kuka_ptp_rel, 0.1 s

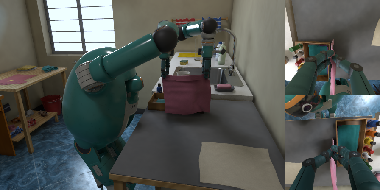R joints 129 26 -68 102 115 -92 14, 281 102 216, 0 0 -100, -5 100 0, 0, tips 0 -6 145, 12 4 147, -12 5 147. L joints 119 56 -76 91 -71 98 -24, 488 118 220, 1 1 -100, 5 -100 -1, 0, tips 0 7 146, 12 -4 147, -12 -5 147. Torso joints 452. Base. Camera 516 -1000 524, -29 89 -35, 95 30 -4

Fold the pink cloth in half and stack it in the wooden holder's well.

R: PTP_REL {A1 -0.55, A2 0.14, A3 -0.34, A4 0.69, A5 -0.54, A6 0.42, A7 0.20}
L: PTP_REL {A1 -0.50, A2 -0.25, A3 -0.17, A4 0.31, A5 -0.42, A6 -0.59, A7 0.29}
L: GRIP(0.1)
